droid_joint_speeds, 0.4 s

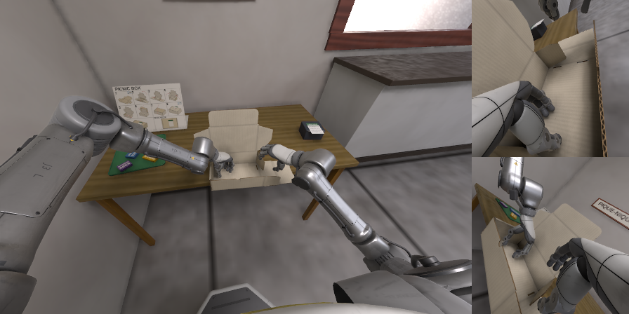R joints 6 36 -12 130 34 -58 0, 580 -248 935, 42 12 -90, 72 55 42, 62, tips 12 12 134, 25 89 135, 7 89 135, -11 90 131. L joints 92 24 -122 87 58 -15 57, 654 -55 822, -6 8 -100, -56 82 10, 44, tips 14 -23 134, 25 -84 136, 7 -81 136, -12 -79 131. Torso joints 743. Base. Head -11 44. Camera 131 -16 1445, 70 -13 -70, -19 -98 0

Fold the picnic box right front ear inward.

[-0.42, -0.37, 0.21, 0.21, -0.36, 0.27, 0.20, 0.40, 0.000, 0.000, 0.000, 0.000, 0.000, 0.000, 0.000, 0.000, 0.000, 0.000, 0.000, 0.000, 0.00, 0.00, 0.00, 0.00, 0.00, 0.00, 0.00, 0.52, 0.000, 0.000, 0.000, 0.000, 0.011, 0.000, 0.000, 0.008, -0.001, 0.000, 0.000, 0.000, 0.000, 0.000, 0.000, 0.000, 0.00, 0.00]
